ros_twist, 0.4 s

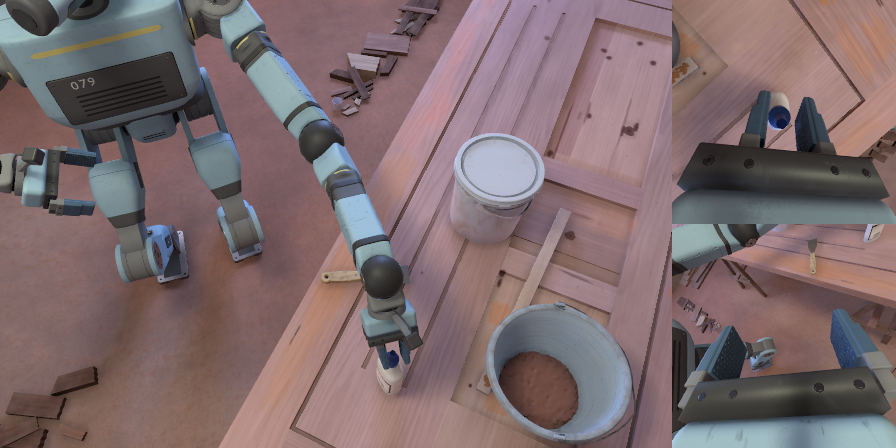R 498 -63 1204, 9 87 -49, 98 -17 -12, 94. L 926 387 986, 57 -5 -82, -9 -100 0, 30. Camera 1245 200 2025, -52 15 -84, 32 95 -3

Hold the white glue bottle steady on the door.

right_twist: {linear: {x: 0.000, y: 0.000, z: 0.000}, angular: {x: 0.00, y: 0.00, z: 0.00}}
right_gripper: {position: 0.094}
left_twist: {linear: {x: -0.003, y: 0.000, z: 0.014}, angular: {x: -0.02, y: -0.08, z: -0.02}}
left_gripper: {position: 0.070}
